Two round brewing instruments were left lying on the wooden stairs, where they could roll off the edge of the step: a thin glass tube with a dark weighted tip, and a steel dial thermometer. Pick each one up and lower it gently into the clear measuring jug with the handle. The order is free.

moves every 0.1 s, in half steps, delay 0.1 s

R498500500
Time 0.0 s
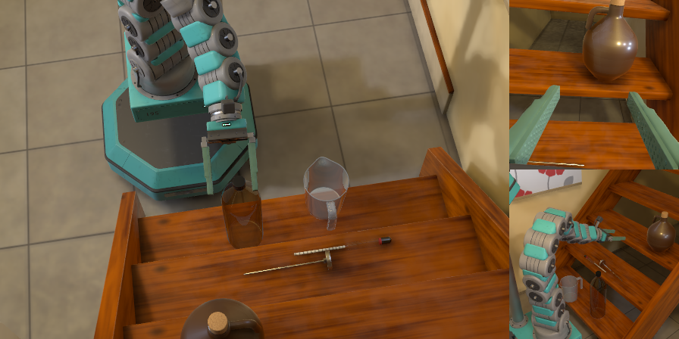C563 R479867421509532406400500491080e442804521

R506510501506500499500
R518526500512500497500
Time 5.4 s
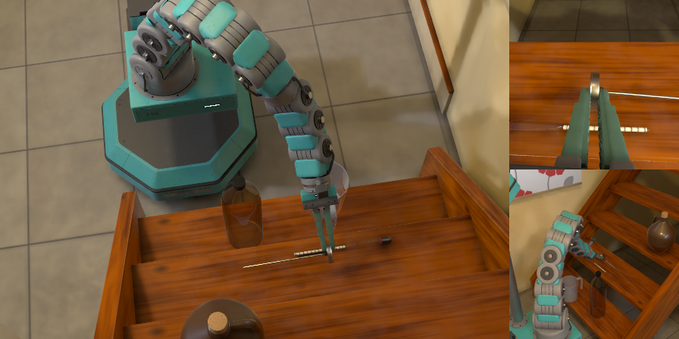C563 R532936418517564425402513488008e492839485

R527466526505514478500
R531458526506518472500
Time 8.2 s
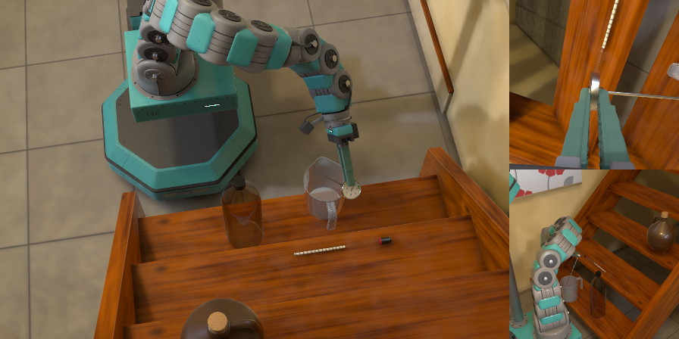C563 R544933456520561423475579556008e491846495

R485576524495504497500e546558512
R487570524495502497500e551542523
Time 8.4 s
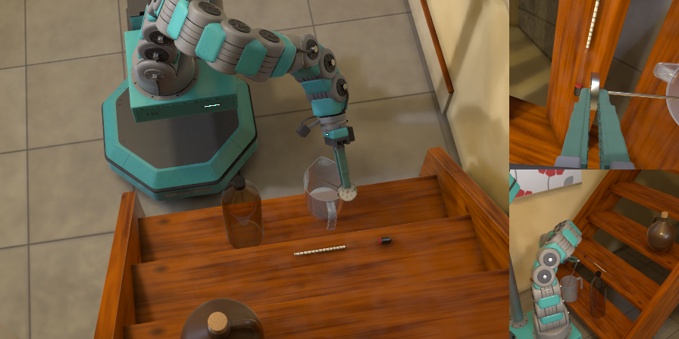C563 R543942459520559421477581555008e495853496

R490556519495502497500
R493544512
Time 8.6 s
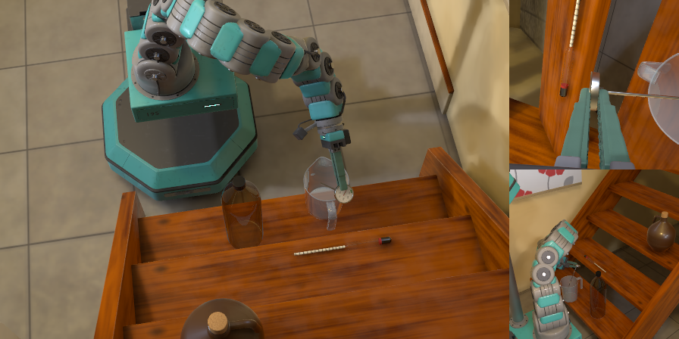C563 R541950461520557420479582553008e500858498

R494534510
R496528507
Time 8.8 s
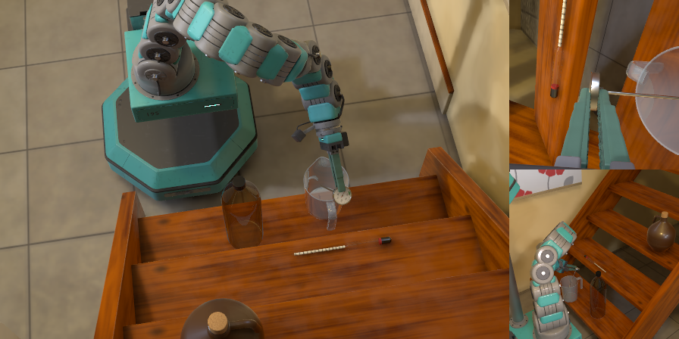C563 R541953462520557420479582553008e502861499

R497522505
R499518502
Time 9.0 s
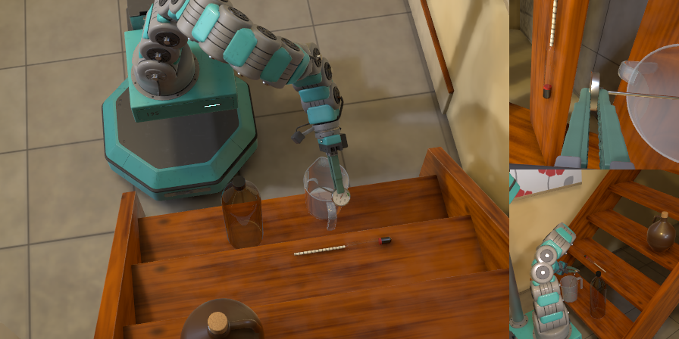C563 R541956462520557420479582553008e503864499

R499514502
R499506502
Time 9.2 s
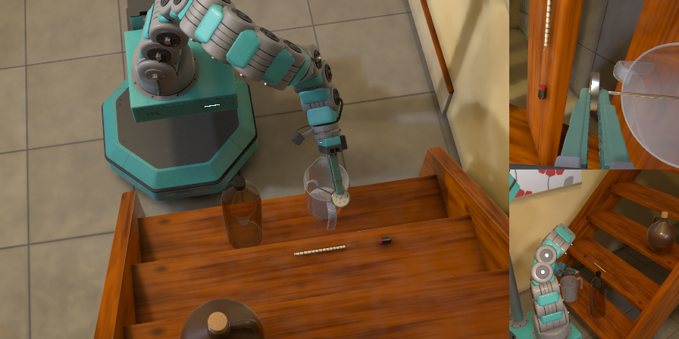C563 R541958462520557420479582553008e504865499

hold
R500498500
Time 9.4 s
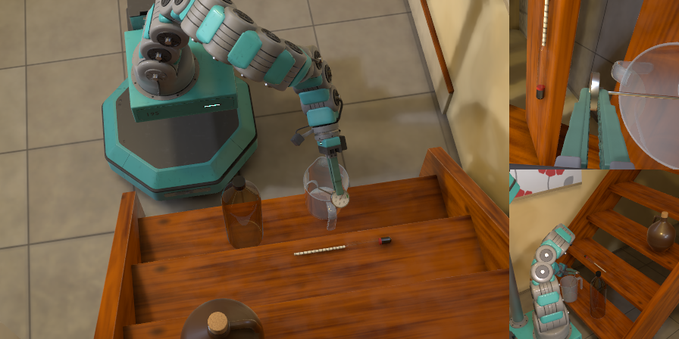C563 R541958462520557420479582553008e504865499

hold
R498498500500500500520
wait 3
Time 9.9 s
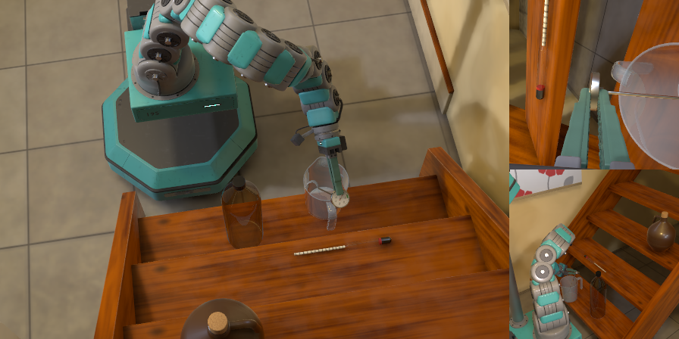C563 R541958462520557420479582553009e504865499

hold
hold
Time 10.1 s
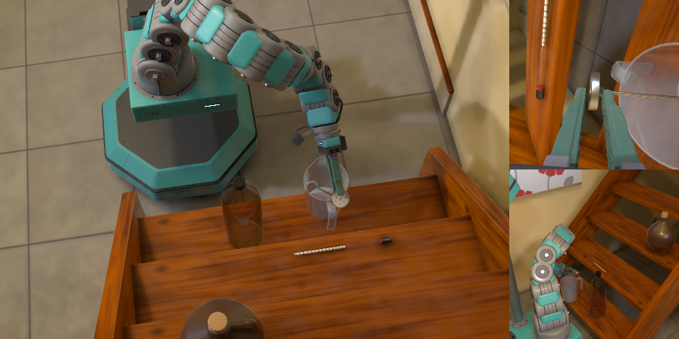C563 R541958462520557420479582553027e504865499

hold
hold
R497486511505502495500
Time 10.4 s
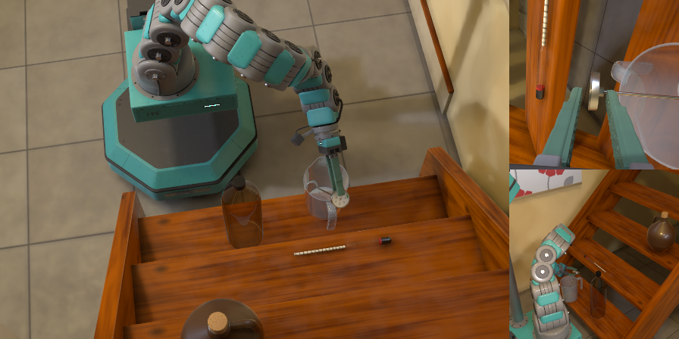C563 R541958462520557420479582553028e504865499

R495476522514502490500e477464497
R493470514521502485500e464444488
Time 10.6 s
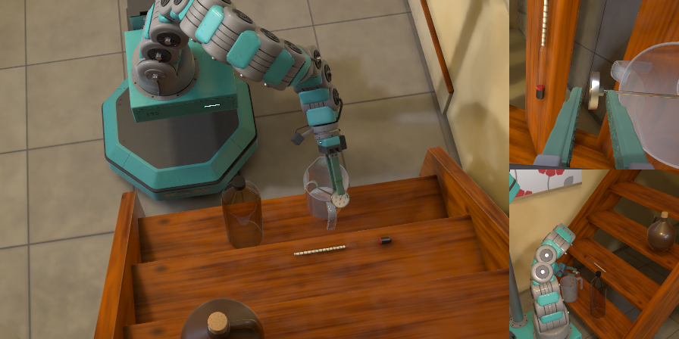C563 R540957464520559422481581556028e501861498

R490470500528504481500e443442468
R490474486532502480500
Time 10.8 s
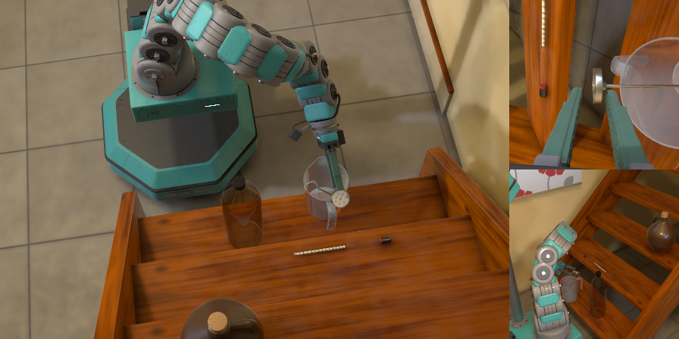C563 R539953465523564427486577563028e495855495

R492474475532500478500
R492476465532500478500
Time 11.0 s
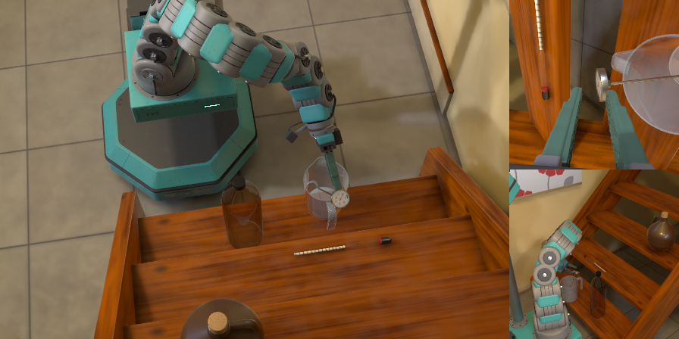C563 R539950463528571435493569572028e486850489

R491474455532498478500
R489474447531496476500
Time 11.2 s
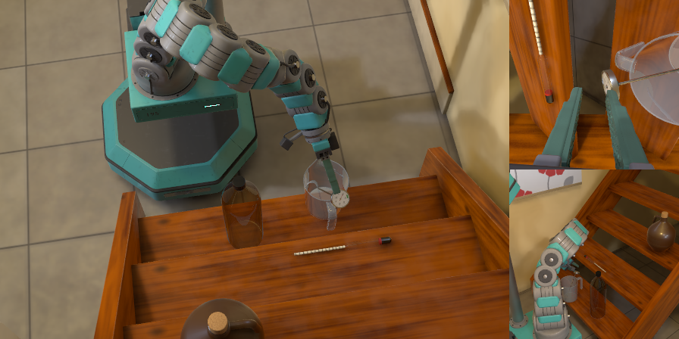C563 R538948459534575443498561579028e477846483

R487478446531494476500e405482438
R484480442531490476500e409486440
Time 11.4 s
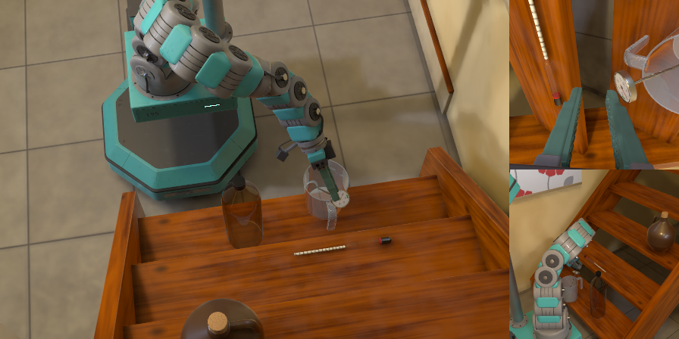C563 R537945453541578453502551586028e467843477

R483480438531490476500
R478482435529488476500
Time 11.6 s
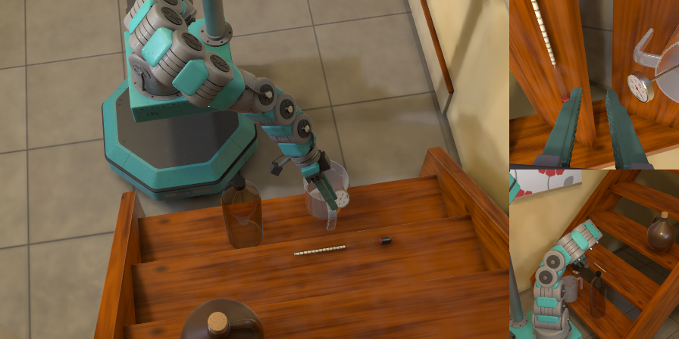C563 R536943446549579463503541591028e460841471

R474486436529486475500
R470488437529486475500
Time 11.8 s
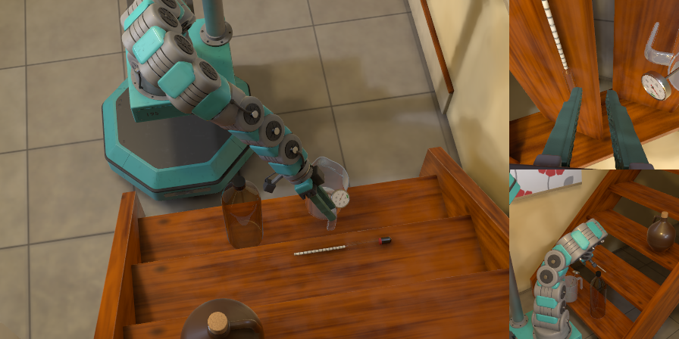C563 R534942439556579474501530595028e455840465

R468492442527484477500
R463498447528480479500
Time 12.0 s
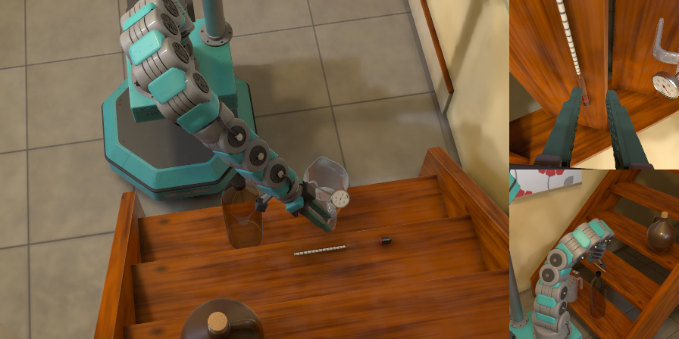C563 R531941432564576486499520598028e452840458

R461500456528480479500
R461504468523484484500
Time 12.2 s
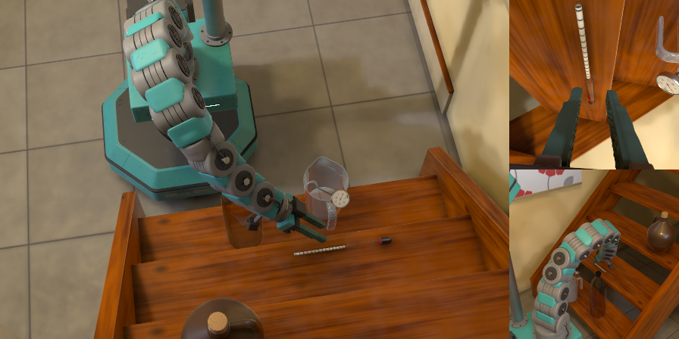C563 R527941426569572499492509599028e450843451

R470502478516486488500
R484502494508492492500
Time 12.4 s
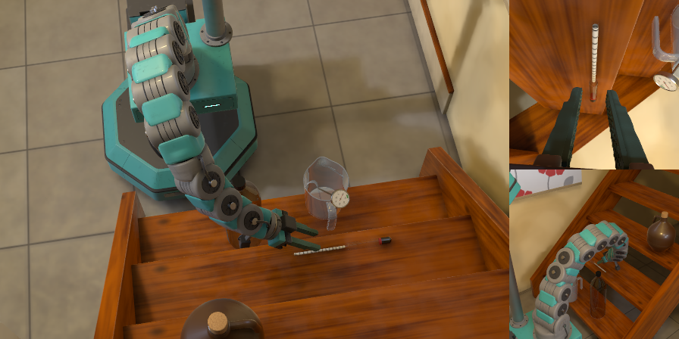C563 R523941423572569508487502599028e447846445

R494498499
hold
